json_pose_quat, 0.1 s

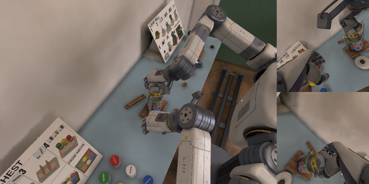R 500 50 1047, 0 -12 -99, 100 0 0, 73, tips 15 2 125, 21 89 126, 4 91 125, -12 86 122, -26 85 110. L 396 249 1083, 0 1 -100, -100 0 0, 40, tips 15 -19 124, 21 -74 125, 4 -74 125, -12 -75 122, -27 -77 109. Base. Camera 311 505 1657, 33 -52 -79, -87 -50 -3
{"right": {"position": [0.500, 0.050, 1.047], "rotation": [0.043, 0.704, 0.707, -0.042], "gripper": 0.073, "thumb": [0.015, 0.002, 0.125], "index": [0.021, 0.089, 0.126], "middle": [0.004, 0.091, 0.125], "ring": [-0.012, 0.086, 0.122], "little": [-0.026, 0.085, 0.110]}, "left": {"position": [0.396, 0.249, 1.083], "rotation": [0.003, -0.708, 0.706, 0.002], "gripper": 0.040, "thumb": [0.015, -0.019, 0.124], "index": [0.021, -0.074, 0.125], "middle": [0.004, -0.074, 0.125], "ring": [-0.012, -0.075, 0.122], "little": [-0.027, -0.077, 0.109]}, "base": [0.000, 0.000, 0.000]}

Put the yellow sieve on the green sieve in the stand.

{"right": {"position": [0.501, 0.050, 1.021], "gripper": 0.058, "thumb": [0.015, 0.017, 0.125], "index": [0.020, 0.080, 0.126], "middle": [0.005, 0.085, 0.125], "ring": [-0.013, 0.084, 0.122], "little": [-0.027, 0.088, 0.109]}, "left": {"position": [0.397, 0.249, 1.083], "middle": [0.004, -0.075, 0.125]}}
